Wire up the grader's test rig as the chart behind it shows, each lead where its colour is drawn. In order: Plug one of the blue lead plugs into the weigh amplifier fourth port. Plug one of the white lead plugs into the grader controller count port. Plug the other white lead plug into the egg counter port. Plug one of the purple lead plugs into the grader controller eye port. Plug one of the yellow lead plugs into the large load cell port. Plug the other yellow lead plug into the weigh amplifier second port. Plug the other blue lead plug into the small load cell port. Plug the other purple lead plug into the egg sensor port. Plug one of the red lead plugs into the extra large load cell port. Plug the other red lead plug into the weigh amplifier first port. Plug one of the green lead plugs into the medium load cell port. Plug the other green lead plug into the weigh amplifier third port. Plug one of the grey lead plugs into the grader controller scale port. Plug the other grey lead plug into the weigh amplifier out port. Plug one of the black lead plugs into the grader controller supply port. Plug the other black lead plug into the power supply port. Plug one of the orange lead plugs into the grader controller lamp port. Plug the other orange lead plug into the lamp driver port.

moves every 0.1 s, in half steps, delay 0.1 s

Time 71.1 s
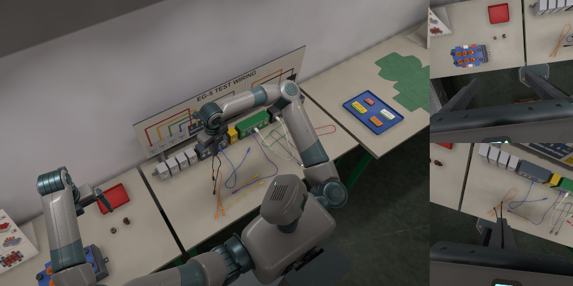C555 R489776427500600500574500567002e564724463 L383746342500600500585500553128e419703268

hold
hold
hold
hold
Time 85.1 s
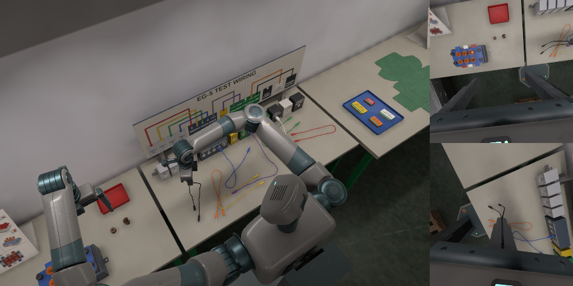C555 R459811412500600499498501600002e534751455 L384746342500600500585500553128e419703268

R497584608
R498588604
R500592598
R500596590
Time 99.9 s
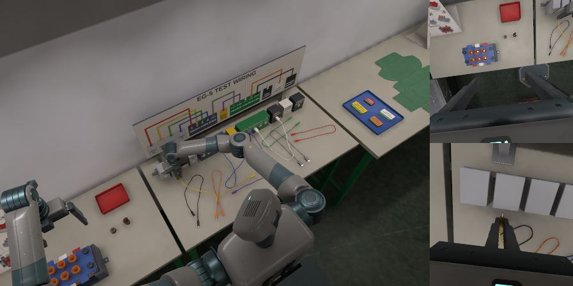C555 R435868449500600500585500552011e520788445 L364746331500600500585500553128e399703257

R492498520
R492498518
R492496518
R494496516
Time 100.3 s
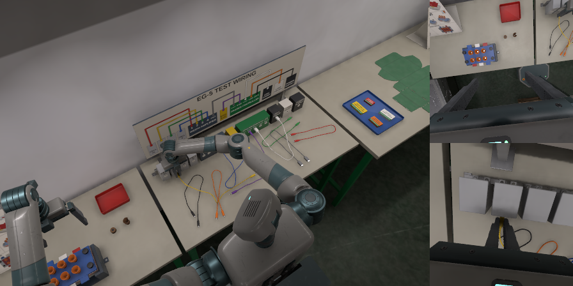C555 R433868452500600500585500552011e518788444 L364746331500600500585500553128e399703257

R494496516
R494498518
R492498520
R492498520
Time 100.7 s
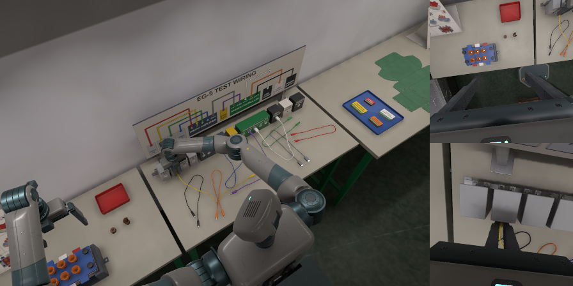C555 R432868454501600499585500552011e515788442 L364746331500600500585500553128e399703257

R491498522
R492498520
R496498514
hold
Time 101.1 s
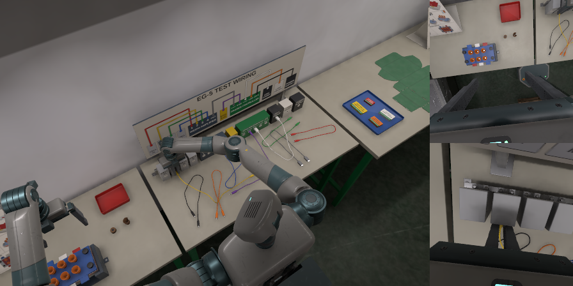C555 R432868455501600499585500552011e514788441 L364746330500600500585500553128e399703257

hold
R500498506
R504498500
R506498498
hold
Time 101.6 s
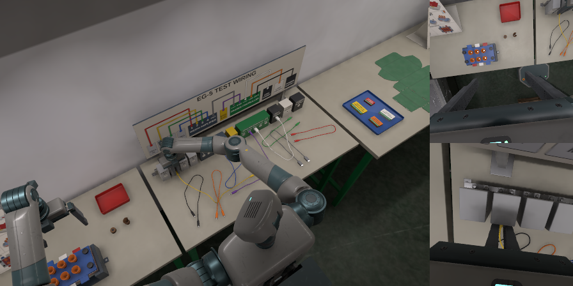C555 R432868455501600499585500552011e515788442 L364746331500600500585500553128e399703257

hold
R504498498
hold
hold
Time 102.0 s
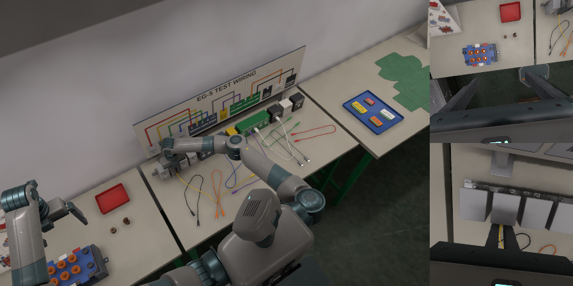C555 R432868455500600500585500552011e516788443 L364746331500600500585500553128e399703257

hold
R504498498500500500511
hold
hold
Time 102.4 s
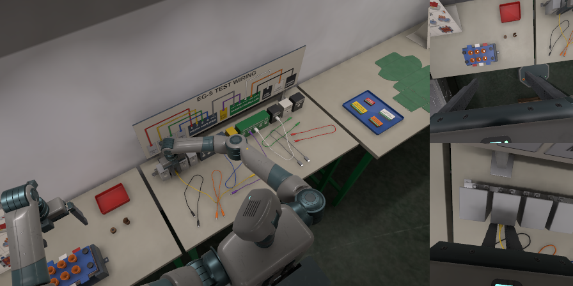C555 R432868455500600500585500552022e516788443 L364746331500600500585500553128e399703257

hold
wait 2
R508474492
R516454480e514474516
R541444459500506500500e541470535
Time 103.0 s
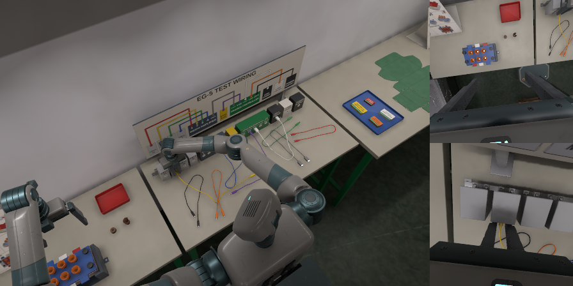C555 R432865454500600500585500552022e517787444 L364746331500600500585500553128e399703257

R571450442500514500503e567476550
R607468450500530500500e597492560
R631480471498544500500e615500563
R644492493498556500500e627506559
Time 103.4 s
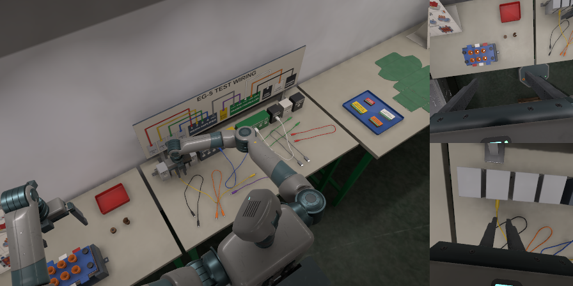C555 R446859447500600501592500540025e531783453 L364746331500600500585500553128e399703257

R650496504498562500505e635508553
R650498510498564500500e637508545
R650498510498564498500
R650500510498564498500
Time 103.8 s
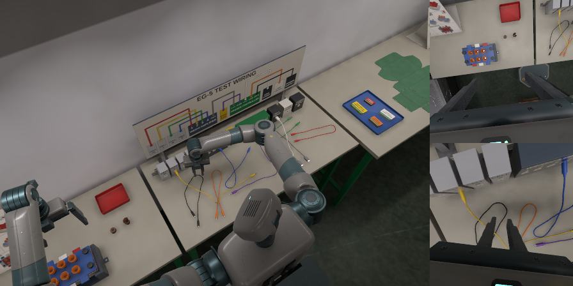C555 R470859448499600501600501506030e554784462 L364746331500600500585500553128e399703257

R652500510498564498505
R652500512498564500500
R650498512498564500503
R650498512498564500500e644500497
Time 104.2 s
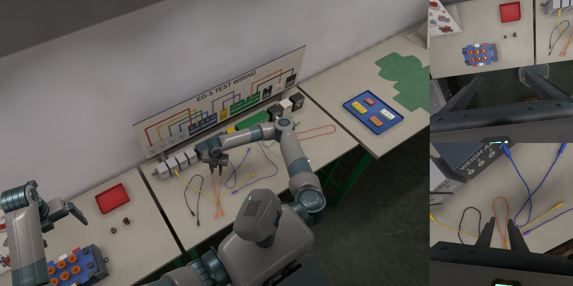C555 R494859449499600501596501470038e578786464 L364746331500600500585500553128e399703257

R650500510498564498500e642492491
R650500512498564498500
R648502511498564498505
R640512509500566498500
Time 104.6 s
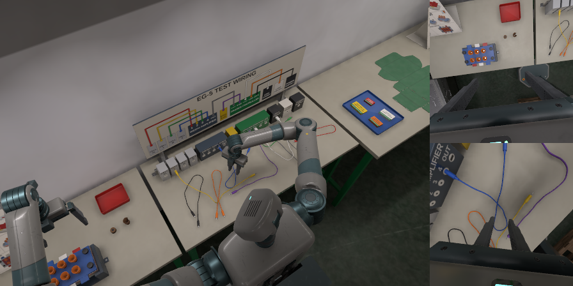C555 R518859451500600500578500438043e603785462 L364746331500600500585500553128e399703257

R626524509500566500500
R594540506500558500500
R560546503500546500500
R528536501500528498500
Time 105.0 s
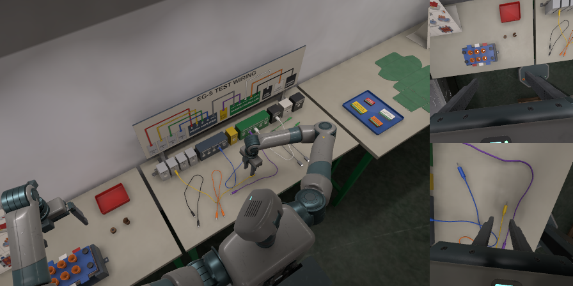C555 R535864452500600500553500415043e620786456 L364746331500600500585500553128e399703257

R510520500
hold
R502502498500500500500
hold
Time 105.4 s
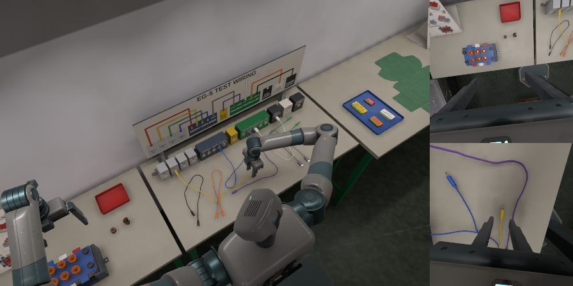C555 R536867453501600500548500412043e621788455 L364746331500600500585500553128e399703257

hold
R508516502500500500483
R514534506500498500476
R516548506e508512494
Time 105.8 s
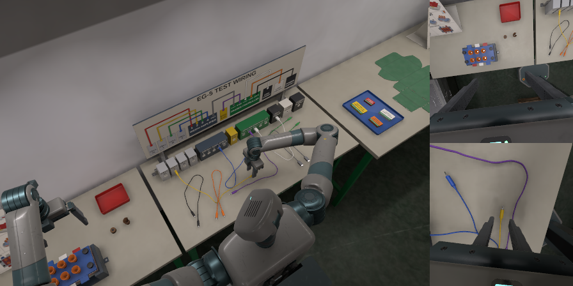C555 R537869453501600500548500412019e621789455 L364746331500600500585500553128e399703257

R514548506
R512544502
R506534500
R504522498
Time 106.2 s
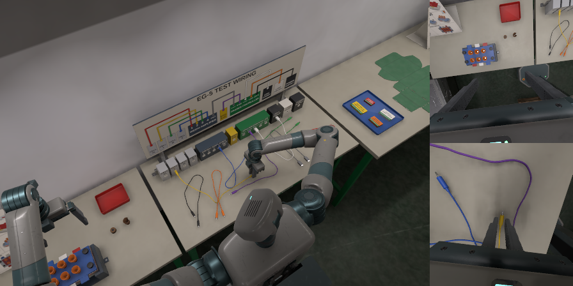C555 R539877454500600500549499413019e622791454 L364746331500600500585500553128e399703257

R502510500
hold
hold
hold
R502498498500500500482
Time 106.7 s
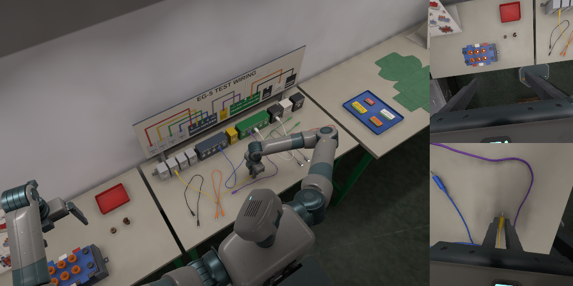C555 R539878454500600500549500413019e622791454 L364746331500600500585500553128e399703257

hold
hold
hold
R500486500500498500500
R500462500500492500500
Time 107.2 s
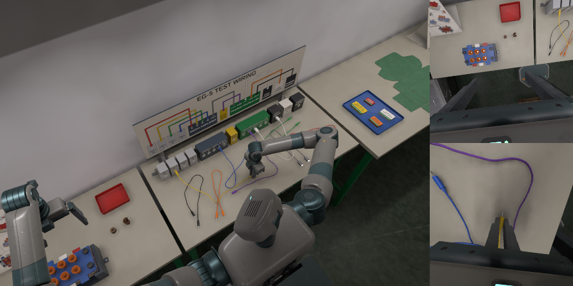C555 R539878454501600500549500413011e622791454 L364746331500600500585500553128e399703257

R496430502500476502500
R488400504500450500500
R462396513500428500500
R423420526500414500500e423464536
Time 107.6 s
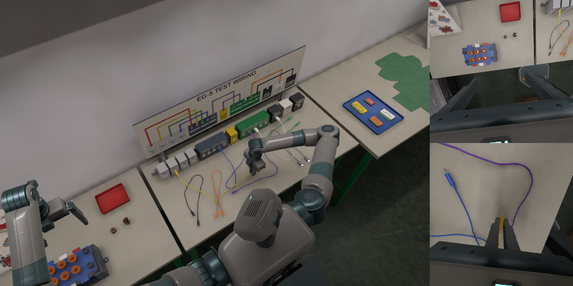C555 R538867454500600500563500422011e621786455 L364746331500600500585500553128e399703257

R391452537500410500500e389480541
R371478547500412500500e369490541
R365490549500414500500e361496535
R363496549502416500500e361498527
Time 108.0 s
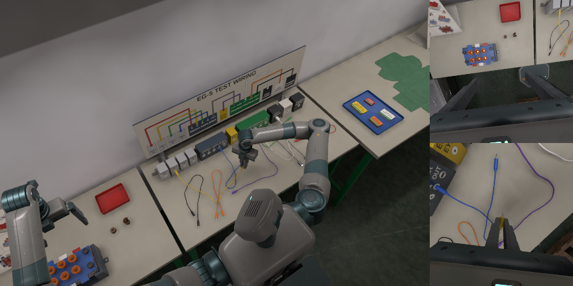C555 R521859461500600499593499462011e602783462 L364746331500600500585500553128e399703257

R365498547502418502500e362498519
R367500549502418502500e362498511
R375510551502420502500
R389528553502420502500
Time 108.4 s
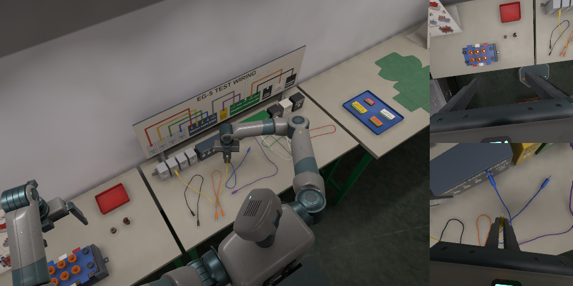C555 R498859469501600499600499508011e580782465 L364746331500600500585500553128e399703257

R415542550502428502500
R443550543502440502500
R469542531502458502500
R488528518
